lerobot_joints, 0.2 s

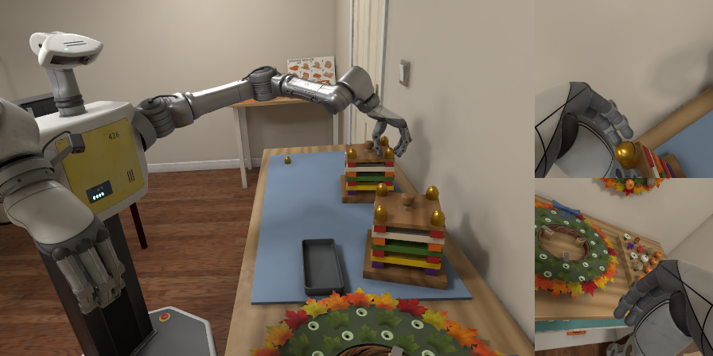R joints 94 95 -71 114 -96 76 -127, 544 -341 260, 0 0 -100, 98 -17 0, 30, tips 15 28 134, 25 73 135, 7 74 135, -11 74 132. L joints 80 73 -76 85 68 -65 60, 772 475 170, -1 -1 -100, -92 -39 1, 36, tips 14 -24 134, 25 -76 135, 6 -77 135, -11 -77 132. Torso joints 651. Base. Camera 928 -536 558, -46 79 -42, 88 47 -8
{"right_j1.pos": 93.6, "right_j2.pos": 94.7, "right_j3.pos": -71.4, "right_j4.pos": 114.1, "right_j5.pos": -95.9, "right_j6.pos": 75.6, "right_j7.pos": -126.5, "right_grip.pos": 29, "right_thumb_x.pos": 14.8, "right_thumb_y.pos": 27.6, "right_thumb_z.pos": 133.8, "right_index_x.pos": 24.9, "right_index_y.pos": 73.3, "right_index_z.pos": 135.5, "right_middle_x.pos": 6.6, "right_middle_y.pos": 73.6, "right_middle_z.pos": 135.5, "right_ring_x.pos": -11.4, "right_ring_y.pos": 74.3, "right_ring_z.pos": 131.6, "left_j1.pos": 79.6, "left_j2.pos": 72.9, "left_j3.pos": -76.1, "left_j4.pos": 85.0, "left_j5.pos": 68.0, "left_j6.pos": -64.9, "left_j7.pos": 59.7, "left_grip.pos": 35, "left_thumb_x.pos": 14.3, "left_thumb_y.pos": -24.2, "left_thumb_z.pos": 133.7, "left_index_x.pos": 25.3, "left_index_y.pos": -76.3, "left_index_z.pos": 135.1, "left_middle_x.pos": 6.0, "left_middle_y.pos": -76.8, "left_middle_z.pos": 134.8, "left_ring_x.pos": -11.4, "left_ring_y.pos": -77.3, "left_ring_z.pos": 131.6, "t1.pos": 650.8, "forward.pos": 0.0, "left.pos": 0.0, "turn_left.pos": 0.0}

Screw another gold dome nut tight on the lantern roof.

{"right_j1.pos": 93.7, "right_j2.pos": 94.7, "right_j3.pos": -71.3, "right_j4.pos": 114.0, "right_j5.pos": -95.8, "right_j6.pos": 75.7, "right_j7.pos": -126.6, "right_grip.pos": 29, "right_thumb_x.pos": 14.7, "right_thumb_y.pos": 27.7, "right_thumb_z.pos": 133.8, "right_index_x.pos": 24.9, "right_index_y.pos": 73.2, "right_index_z.pos": 135.5, "right_middle_x.pos": 6.6, "right_middle_y.pos": 73.7, "right_middle_z.pos": 135.4, "right_ring_x.pos": -11.4, "right_ring_y.pos": 74.3, "right_ring_z.pos": 131.6, "left_j1.pos": 82.8, "left_j2.pos": 67.6, "left_j3.pos": -79.5, "left_j4.pos": 82.2, "left_j5.pos": 62.5, "left_j6.pos": -80.2, "left_j7.pos": 84.9, "left_grip.pos": 30, "left_thumb_x.pos": 14.8, "left_thumb_y.pos": -27.7, "left_thumb_z.pos": 133.8, "left_index_x.pos": 25.3, "left_index_y.pos": -72.8, "left_index_z.pos": 135.1, "left_middle_x.pos": 7.0, "left_middle_y.pos": -73.3, "left_middle_z.pos": 134.8, "left_ring_x.pos": -11.4, "left_ring_y.pos": -72.3, "left_ring_z.pos": 131.6, "t1.pos": 649.4, "forward.pos": 0.0, "left.pos": 0.1, "turn_left.pos": 0.0}
